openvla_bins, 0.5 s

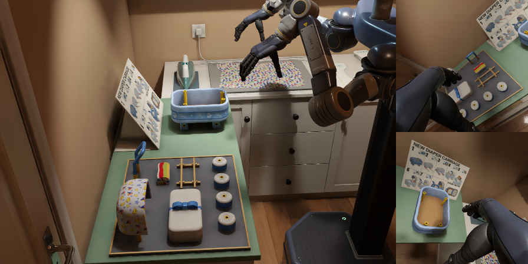R 218 -383 1659, -5 86 50, -92 -24 32, 96, tips 15 -12 123, 21 106 124, 4 106 125, -13 107 122, -28 104 102. L 206 -186 1282, 4 85 53, 100 -2 -4, 96, tips 15 12 123, 21 -106 124, 4 -106 125, -13 -107 122, -28 -104 102. Base. Camera 973, -3 -85 -53

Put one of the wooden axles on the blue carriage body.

128 128 129 128 128 128 255 128 128 128 128 128 128 128 128 128 128 128 128 128 128 128 128 127 129 128 128 128 255 128 128 128 128 128 128 128 128 128 128 128 128 128 128 128 179 48 136
